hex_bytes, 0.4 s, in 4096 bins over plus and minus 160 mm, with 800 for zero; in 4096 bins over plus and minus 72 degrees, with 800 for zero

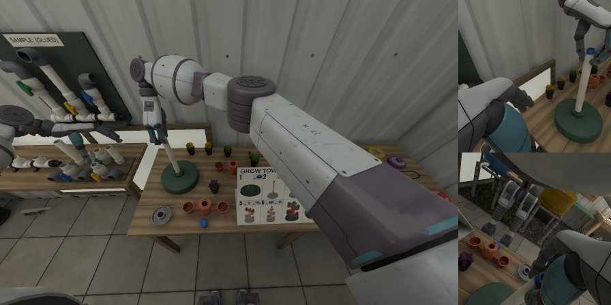R -283 455 486, 0 100 0, 4 0 -100, 18, tips 21 38 153, 30 77 154, 6 76 154. L -560 504 460, 38 90 -20, -47 0 -88, 119, tips 22 14 152, 30 -130 154, 6 -130 154. Base. Camera 786, 0 75 66, 100 0 0

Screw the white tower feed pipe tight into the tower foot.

7FB8037FC8007FF91BFB47FA8027F77F97F27F77FC7FE801800800800800800800000800800800800800800800800800800800800
